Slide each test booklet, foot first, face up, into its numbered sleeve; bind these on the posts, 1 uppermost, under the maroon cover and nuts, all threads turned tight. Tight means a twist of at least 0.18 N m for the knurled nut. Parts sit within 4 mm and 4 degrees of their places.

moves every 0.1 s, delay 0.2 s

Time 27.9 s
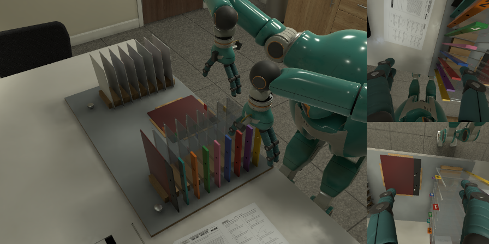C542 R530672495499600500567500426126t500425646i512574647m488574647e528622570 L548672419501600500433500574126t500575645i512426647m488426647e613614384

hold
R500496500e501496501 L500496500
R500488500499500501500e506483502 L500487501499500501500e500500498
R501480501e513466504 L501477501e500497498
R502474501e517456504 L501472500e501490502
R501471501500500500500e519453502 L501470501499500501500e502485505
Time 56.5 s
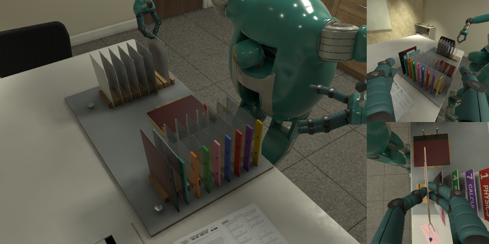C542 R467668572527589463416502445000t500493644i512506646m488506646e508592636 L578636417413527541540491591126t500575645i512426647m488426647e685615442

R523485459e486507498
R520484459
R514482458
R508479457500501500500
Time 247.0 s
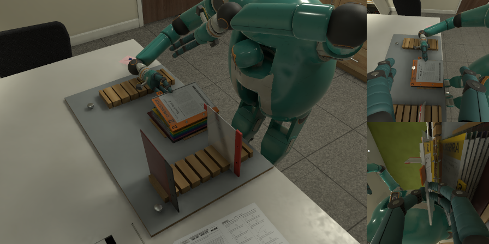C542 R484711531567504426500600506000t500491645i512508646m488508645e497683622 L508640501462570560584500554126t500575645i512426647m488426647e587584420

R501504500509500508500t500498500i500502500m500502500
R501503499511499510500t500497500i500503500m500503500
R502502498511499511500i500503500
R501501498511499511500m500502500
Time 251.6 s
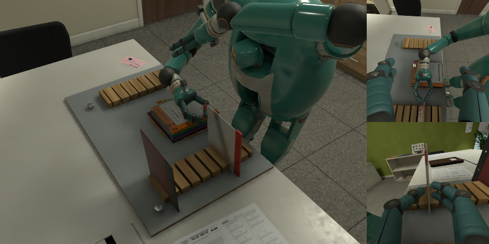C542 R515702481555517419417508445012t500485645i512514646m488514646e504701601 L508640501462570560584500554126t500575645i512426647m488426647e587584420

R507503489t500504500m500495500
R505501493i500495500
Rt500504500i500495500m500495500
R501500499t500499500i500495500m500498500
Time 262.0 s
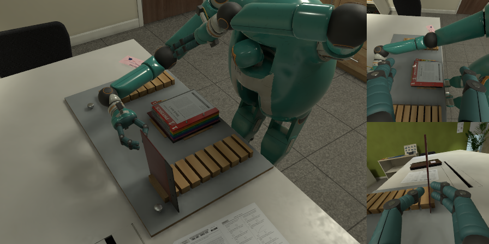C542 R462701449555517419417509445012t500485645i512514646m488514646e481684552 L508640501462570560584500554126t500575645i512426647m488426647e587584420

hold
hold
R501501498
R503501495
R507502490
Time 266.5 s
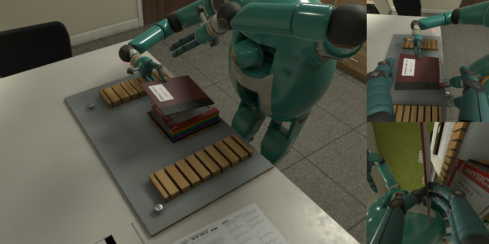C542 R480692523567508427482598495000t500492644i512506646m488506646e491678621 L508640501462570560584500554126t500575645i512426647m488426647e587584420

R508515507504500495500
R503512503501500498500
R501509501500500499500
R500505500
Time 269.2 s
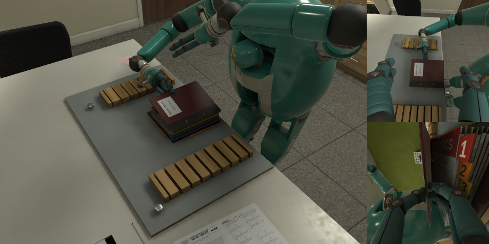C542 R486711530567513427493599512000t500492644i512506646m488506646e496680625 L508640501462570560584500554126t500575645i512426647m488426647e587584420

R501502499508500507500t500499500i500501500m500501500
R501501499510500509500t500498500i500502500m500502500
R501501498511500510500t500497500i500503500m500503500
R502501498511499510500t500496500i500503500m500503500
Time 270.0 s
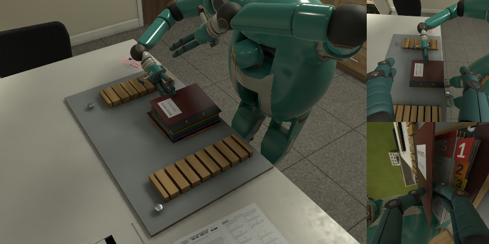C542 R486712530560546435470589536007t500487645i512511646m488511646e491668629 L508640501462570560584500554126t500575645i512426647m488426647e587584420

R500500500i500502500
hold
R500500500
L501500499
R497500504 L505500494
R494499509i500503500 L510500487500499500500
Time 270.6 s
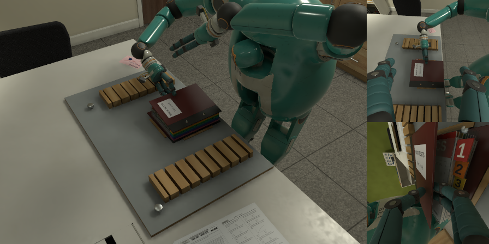C542 R487713529559550436468587538007t500487645i512511646m488511646e489665629 L508640501462570560584500554126t500575645i512426647m488426647e587584420

R491494514i500502500 L519499477500497500500
R488486517i500499500 L527499469500496500500
R486476515501497501500 L530500464500496500500e548507485
R482468510503492503500t500496500i500503500m500505500 L531500462500496500500
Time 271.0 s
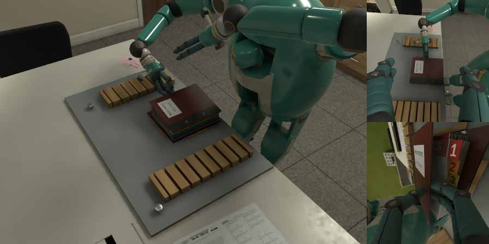C542 R484712533559550436468587538008t500487645i512513646m488512647e490664631 L513640495460570559583500556126t500575645i512426647m488426647e594585416

R474464503505485507500t500487501i500513501m500514500 L531500461499496500500
R467465498507479510500 L531502461500496499500
R462470495507475512500t500491500 L530500463500496499500
R461477495507473513500i500504500 L529500464499496499500
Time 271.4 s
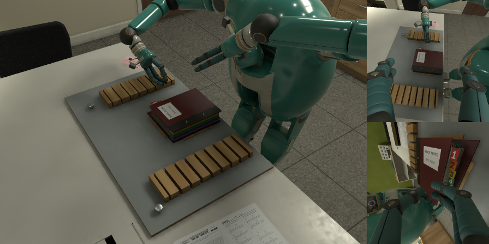C542 R476699538563556446458583537017t500482645i512517646m488517646e484655628 L526640479456570556579501561126t500575645i512426647m488426647e617590410

R457485494506470515500 L529500465499496500500
R452493493505466518500t500499500 L528500466500497500500
R451497492503464520500e475479443 L523500472500497499500
R450499493500464520500e481466455 L515500481
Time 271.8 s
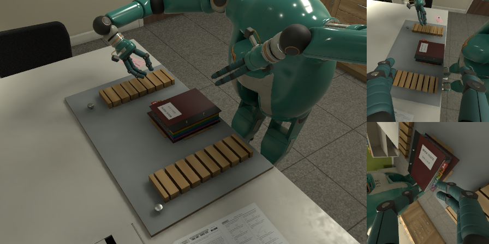C542 R458688537565573479431569522035t500473645i512525647m488525646e468651606 L540640462453571553575501566126t500575645i512426647m488426647e639597411

R449500495497464520500e488463465 L507500491
R450500495494463520500e493466474
R450501495491463519500e497476484
R450502496489464518500
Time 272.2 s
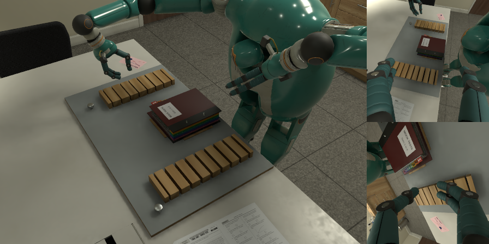C542 R436687535544589510413545479035t500473645i512526647m488526647e460639585 L547640454452571552573500568126t500575645i512426647m488426647e649601413

R450502496487465516500 L500500500
R452502497486466514500
R462505498489472511500
R475509499492481508500
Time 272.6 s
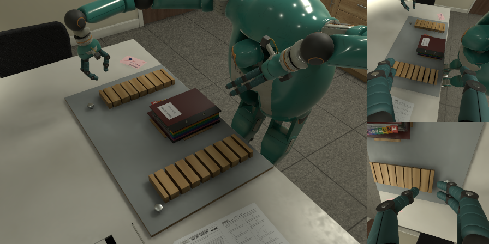C542 R413687534513599510430517431035t500473645i512526647m488526647e459632580 L547640453452571552573500568126t500575645i512426647m488426647e649601413

R487510498495490504500
R495508499
hold
hold
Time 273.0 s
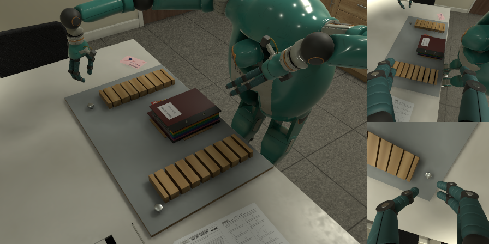C542 R401690533500600500453500412035t500473645i512526647m488526647e459634580 L547640454452571552573500568126t500575645i512426647m488426647e649601413

hold
R500501500
R501509500501500500500e498511501 L498506499501500500500e498508497
R501521500501500499500e495528502 L497516499502500499500e496523492
R501530500501500498500e493541503 L498525499e496533490
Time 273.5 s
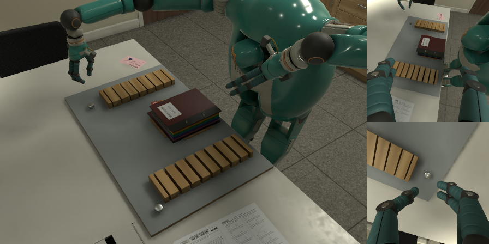C542 R401691533500600500454500411035t500473645i512526647m488526646e459634580 L547640454452571552573500568126t500575645i512426647m488426647e649601413

R499525500e493541505 L500525499e499533493
R499518500e494536506 L502520501e501529497
R500513501499500502500e495534506 L502516502499500501500e502525499
R499507500e496531504 L502511501499500502500e503520502
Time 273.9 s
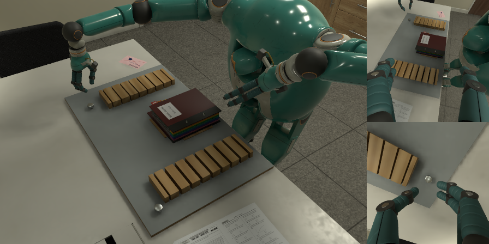C542 R401703533502600501454502411035t500473645i512526647m488526646e456650581 L546650453453571553573498568126t500575645i512426647m488426647e647613410

R498499499499500501500e497521501 L501503501e503512503
R499496499e499509499 Le502504502
L500498500
R501502500500500500500 L500500500500500500500
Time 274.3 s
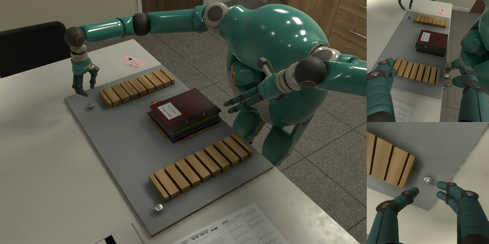C542 R401707533500600500454500411035t500473645i512526647m488526646e454663583 L547656453452571552573500568126t500575645i512426647m488426647e648622410

hold
R500502500
R499503500
R499506499
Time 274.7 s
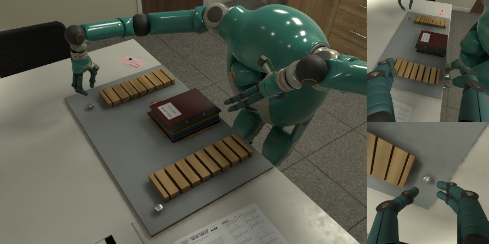C542 R401706533500600500454499411035t500473645i512526647m488526647e455663583 L547655454452571551573500568126t500575645i512426647m488426647e648621410

R499515499
R499527499
R499532499
R499531499
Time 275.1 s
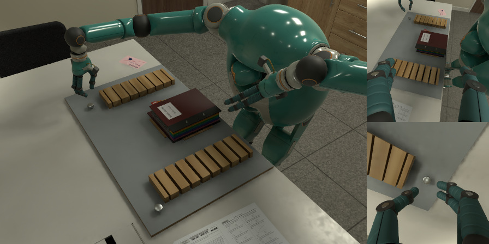C542 R400709532500600500454499411035t500473645i512526647m488526647e455664582 L547655454452571551573500568126t500575645i512426647m488426647e648621410

R500524500
R501516500
R500508500
R500503500
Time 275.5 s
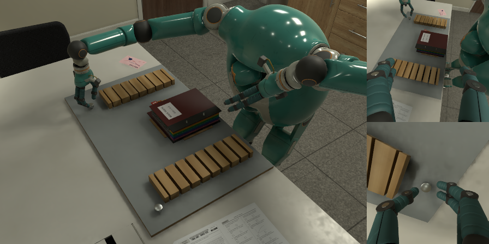C542 R400722532500600500454500411035t500473645i512526647m488526646e456670582 L547655454452571551573500568126t500575645i512426647m488426647e648621410

R500501500
hold
hold
R499502502
R498503504t500504500i500496500m500496500
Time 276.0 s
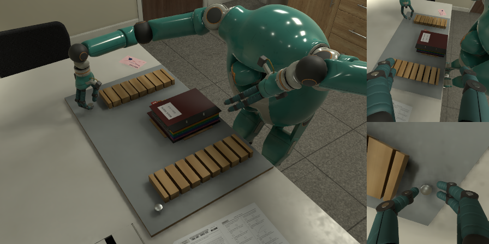C542 R400724532500600500454500411035t500473645i512526647m488526646e456671582 L547655454452571551573500568126t500575645i512426647m488426647e648621410

R498506504i500495500m500495500
R499509503t500504500i500495500
R500510502t500504500i500495500m500495500
R500507501t500504500i500495500m500495500
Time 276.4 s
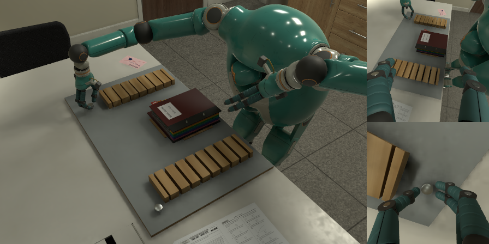C542 R399726534500600500454500411029t500476645i512522647m488522646e456671582 L547655454452571551573500568126t500575645i512426647m488426647e648621410

R500504500t500504500i500495500m500495500
Rt500504500i500495500m500495500
Rt500499500i500499500m500495500
Rt500504499i500496499m500497499
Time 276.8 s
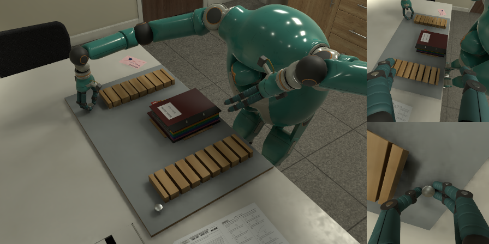C542 R399728534500600500454500411019t500480645i512517647m488517647e457673582 L547655454452571551573500568126t500575645i512426647m488426647e648621410

Rt500509496i500493497m500494497
Rt500510496
Rt500509497
Rt500509497i500493498m500494498
R500498499
R500493499i500492497m500493498
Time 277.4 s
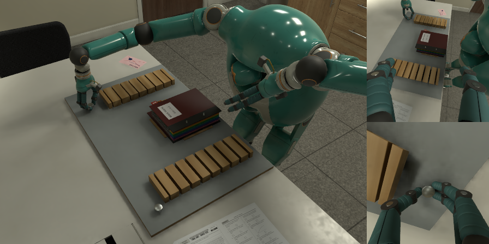C542 R399728534500600500454500411017t500481645i512516646m488516646e457673582 L547655454452571552573500568126t500575645i512426647m488426647e648621410

R501487499500499500500t500510497
R506477498501494500500
R512469496501488500500
R521465493500478500500m500492497
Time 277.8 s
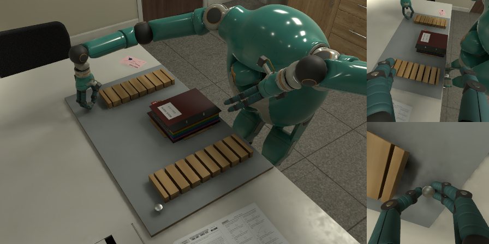C542 R399726534500600500454500411017t500481645i512516646m488516646e456672582 L547655454452571552573500568126t500575645i512426647m488426647e648621410

R530465489500469499500i500491497
R535465487500465499500t500511496e499482511
R536468486500463499500t500512496i500490497m500491497e498476509
R538476485500460499500e499479508
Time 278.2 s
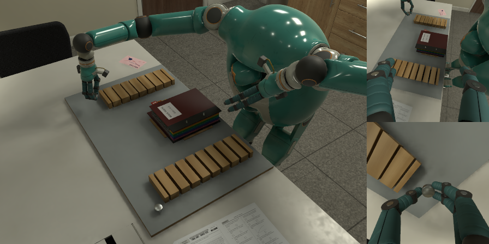C542 R408711530500600500484500401017t500482645i512516646m488516646e456666586 L547655454452571552573500568126t500575645i512426647m488426647e648621410

R540485485500459499500e500483506
R541493485500458499500i500490496e500491503
R541497484500458499500e499497498
R541501484500458499500e499504495
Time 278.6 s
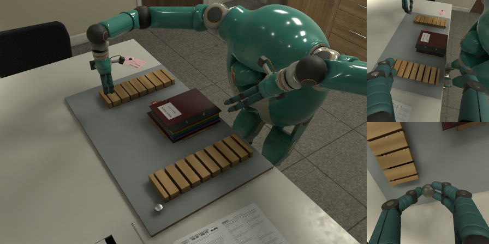C542 R425700524499600500543501410017t500482645i512516647m488516646e456657590 L547655454452571552573500568126t500575645i512426647m488426647e648621410

R541500484500457499500e498499494
R541500484500457499500e497494492
R541500484500457499500
R541500484499457499500
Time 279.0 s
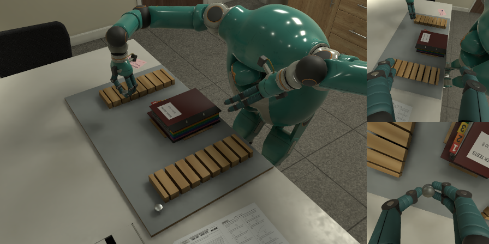C542 R443699517499600501589501455017t500482645i512516646m488516646e455656589 L547655454452571551573500568126t500575645i512426647m488426647e648621410

R541501484500457499500e496498483
R541500484500458500500e495495480
R541499484500458499500
R541500485500457499500e497499473
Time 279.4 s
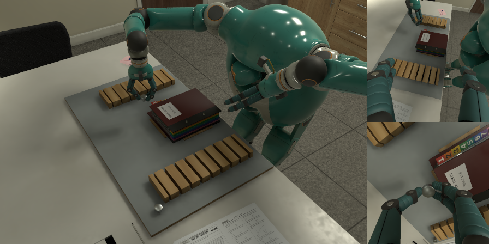C542 R462700509500600500598500520017t500482645i512516646m488516646e453656582 L547655454452571551573500568126t500575645i512426647m488426647e648621410

R540499485499457499500e498495471
R541500484499458499500e499500467
R541501484500458499500e500496464
R539500485500459500500e502494463
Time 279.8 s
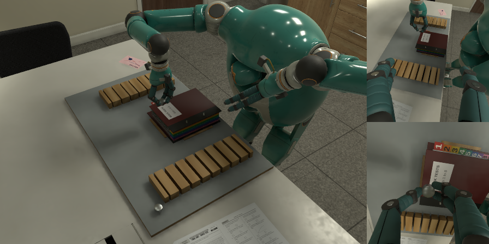C542 R480699502499600500566500575017t500482645i512516646m488516646e452655570 L547655454452571551573500568126t500575645i512426647m488426647e648621410

R536501486500462500500e504501464
R528505490500471499500e504506473
R517508494500482499500
R508508497499491499500
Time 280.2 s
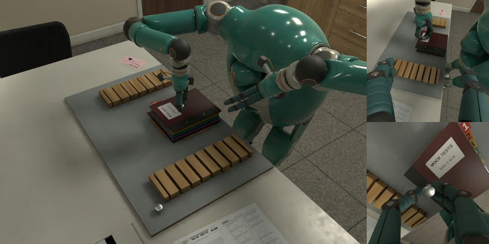C542 R497700495499600500509500600016t500482645i512516646m488516646e453655554 L547655454452571551573500568126t500575645i512426647m488426647e648621410

R503505499
R500503500
hold
hold
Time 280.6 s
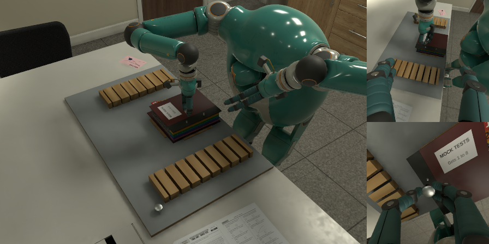C542 R502703494500600500491500600016t500482645i512516646m488516646e454657549 L547655454452571552573500568126t500575645i512426647m488426647e648621410

hold
hold
R498505499
R497510499
R497514499
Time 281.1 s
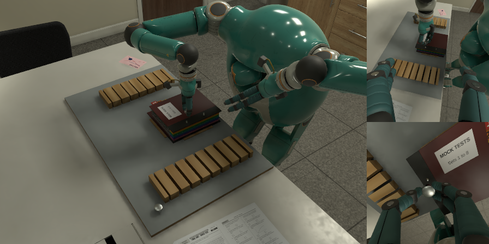C542 R502703494500600500492500600016t500482645i512516646m488516646e454657550 L547655454452571551573500568126t500575645i512426647m488426647e648621410

R498515499
R499513500
R500509500
hold
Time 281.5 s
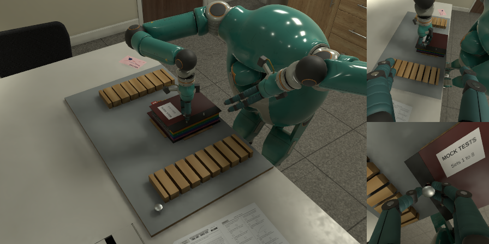C542 R501709493500600500492500600016t500482645i512516646m488516646e454660551 L547655454452571551573500568126t500575645i512426647m488426647e648621410

R500501500
hold
hold
R500500500500502500500t500520491i500485494m500486495
R500501500500504500500t500527485i500479490m500480491
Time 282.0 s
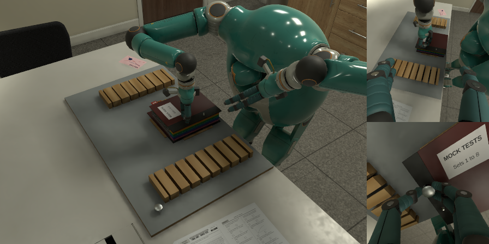C542 R501711493500600500492500600016t500482645i512516646m488516646e454662551 L547655454452571551573500568126t500575645i512426647m488426647e648621410

R500501500500508500500t500528485i500478490m500479491
R500501500500513500500i500477490m500478491
R500501500501518501500
R500502501501523501500m500478490
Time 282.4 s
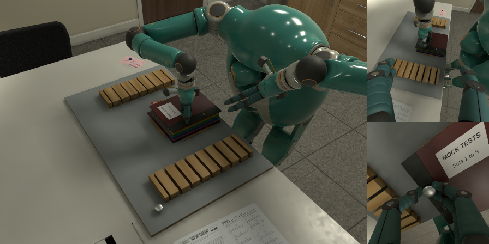C542 R501712493500600500499500600015t500484644i512516646m488515646e454662551 L547655454452571552573500568126t500575645i512426647m488426647e648621410

R500502501500530500500
R500501501500537500500
R500501501500542500500
R501502500500544500500
